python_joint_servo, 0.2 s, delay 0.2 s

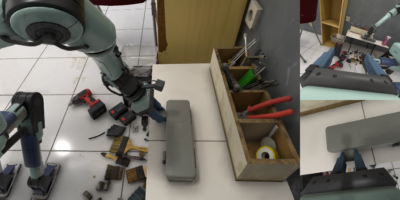R joints 101 51 51 113 44 -45 136, 91 -625 379, 0 -54 -84, -100 1 -1, 27. L joints 23 43 7 96 55 73 33, 362 99 546, 1 -98 -20, -100 -3 9, 94. Torso joints 22. Camera -335 -639 933, 66 7 -74, 4 -100 -6
right.servo_j([1.758, 0.892, 0.897, 1.964, 0.772, -0.792, 2.370])
right.gripper.move(0.027)
left.servo_j([0.409, 0.753, 0.123, 1.668, 0.961, 1.271, 0.579])
left.gripper.move(0.094)
torso.move(0.022)

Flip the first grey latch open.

right.servo_j([1.732, 0.815, 0.839, 1.870, 1.148, -0.564, 2.069])
right.gripper.move(0.017)
